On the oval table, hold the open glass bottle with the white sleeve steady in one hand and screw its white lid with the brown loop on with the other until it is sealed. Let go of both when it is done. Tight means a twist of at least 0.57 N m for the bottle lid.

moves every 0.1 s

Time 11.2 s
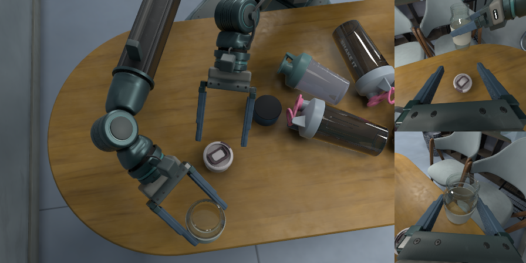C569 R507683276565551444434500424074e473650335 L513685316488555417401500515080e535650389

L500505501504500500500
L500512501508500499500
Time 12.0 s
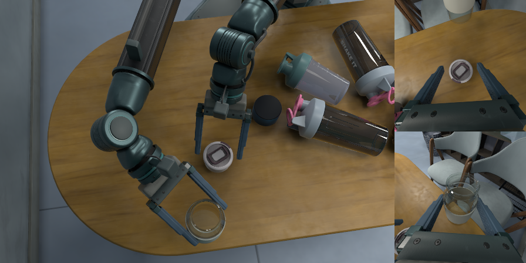C569 R506683276565551444434500424074e473650335 L512704316493586449401500514080e530650369

L500523502527500497500
L501516503525500497500
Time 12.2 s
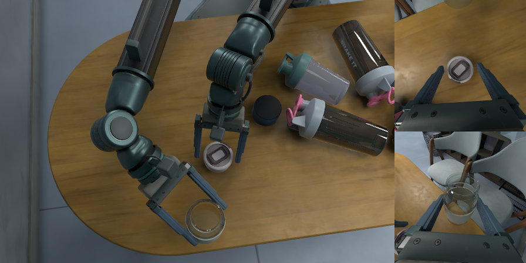C569 R507683276565551444434500424074e473650335 L512710316495594467401500515080e528650358

L501510503522500497500
L500505503518500498500
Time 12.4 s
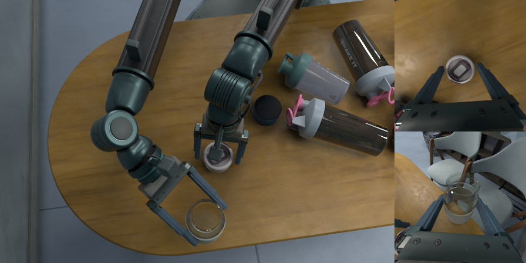C569 R507683276565551444434500424074e473650335 L512713316498599484401500515080e526650349

L500501502514500499500
L500499501509500499500
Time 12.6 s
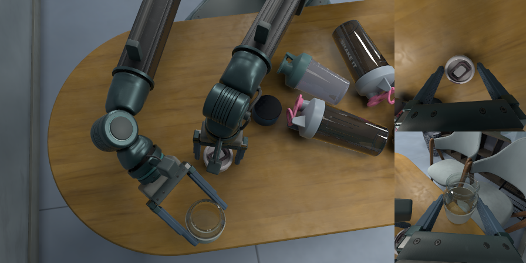C569 R507683276565551444434500424074e473650335 L512713316499600495401499515080e525650342

L500499501505500499460
L500498501502500499460
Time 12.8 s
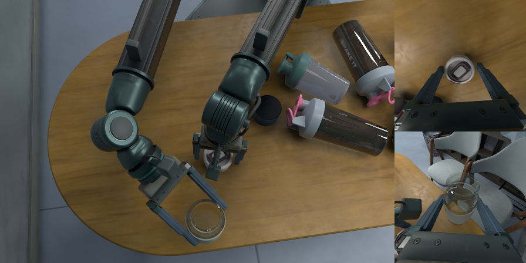C569 R507683276565551444434500424074e473650335 L512713316499600499401500515080e524650340

L500498501501500500460
L500498501500500500500
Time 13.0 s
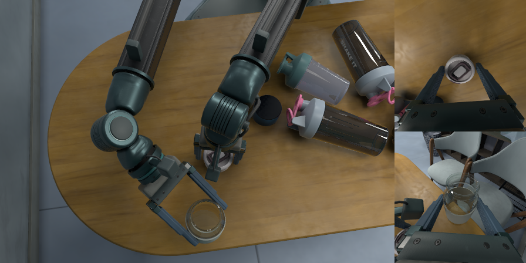C569 R507683276565551444434500424074e473650335 L512713316500600500401500515067e524650339

L500498501500500500460
L500498501500500500490
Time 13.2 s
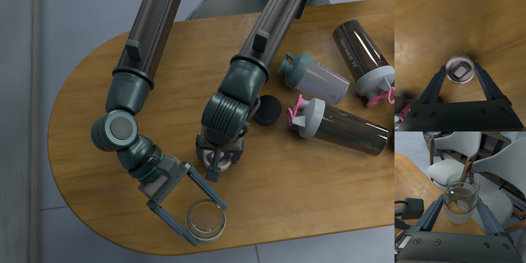C569 R507683276565551444434500424074e473650335 L512713317500600500401500515067e524650339

L500498501499500500490
L500498501499500500490
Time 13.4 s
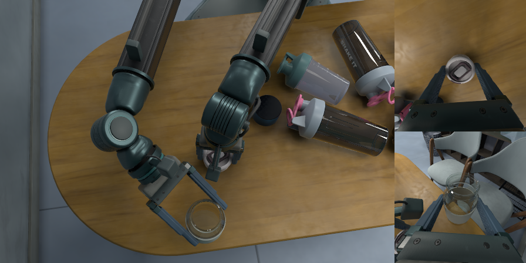C569 R507683276565551444434500424074e473650335 L513713316500600500401500515067e524650340

hold
hold
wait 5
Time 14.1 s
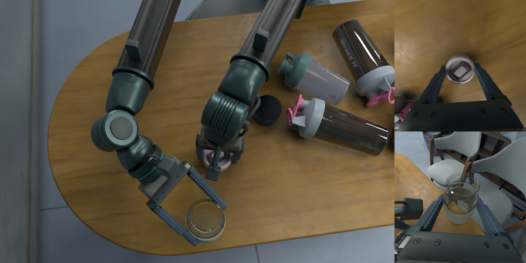C569 R507683276565551444434500424074e473650335 L513713317500600499401500515067e524650340

R500492501e500495500 L500493500e500495498
R500484501e500487500 L500485500e500487498
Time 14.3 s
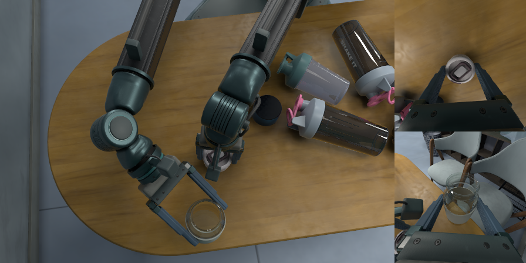C569 R507682276565551444434500424074e473650335 L512712316500600499401500515067e524650340

R500475501e499481501 L500477501e500481499
R500471501e499478501 L500472501e500478499
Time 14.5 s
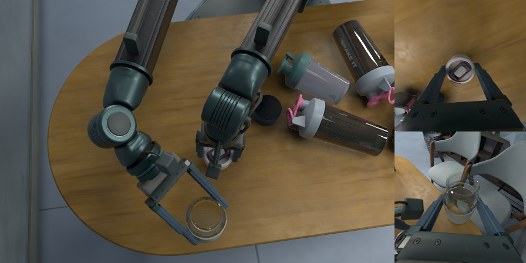C569 R507677276565551444434500424074e473646335 L512707316500600499401500515067e524646340

R500471501e499478501 L500471501e500478499
R500475501e500478501 L500474501e500478499
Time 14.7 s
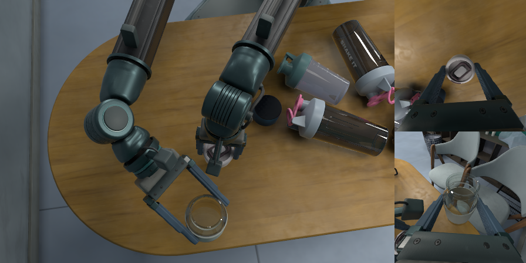C569 R507673276565551444434500424074e472640335 L512703316500600499401500515067e524640340

R500481501e500482500 L500480501e500482499
hold
